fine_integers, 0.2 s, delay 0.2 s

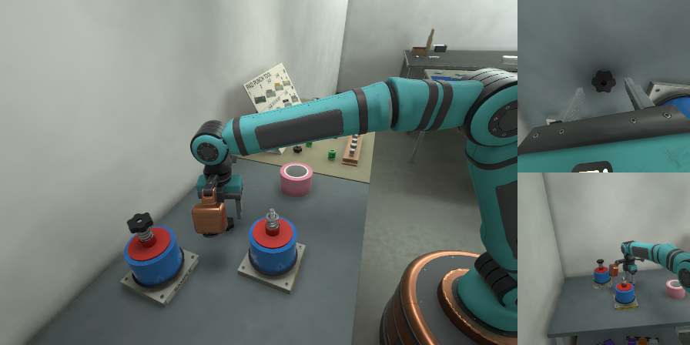R 813 384 53, 0 0 -100, -88 -48 0, 72. Camera 448 736 527, 47 -68 -56, -84 -54 -5
81346,38433,5320,-26958,16074,-19,7238

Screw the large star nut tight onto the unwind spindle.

81373,38469,2071,-26958,16086,-8,7238
